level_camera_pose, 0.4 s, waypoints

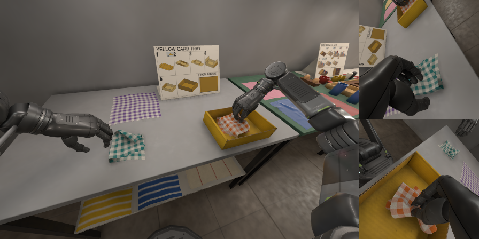R 307 368 412, 0 100 0, -89 0 -46, 0, tips 14 38 125, 22 51 126, 1 52 126, -12 47 121, -28 49 109. L -246 329 218, -6 99 12, -88 0 -47, 37, tips 15 -20 124, 21 -73 125, 4 -73 125, -13 -74 122, -28 -76 109. Base. Head -18 34. Camera 1270, 3 68 73, 100 -5 0
R577592353500600500411500454000t500500500i500500500m500500500r500500500l500500500 L438582304494599512412500453037t500500500i500500500m500500500r500500500l500500500 B500500500 E500500

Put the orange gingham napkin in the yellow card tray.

R579594353499600500409499458000t506541478i496476488m503488493 L438582304494599512412500453038t501501500
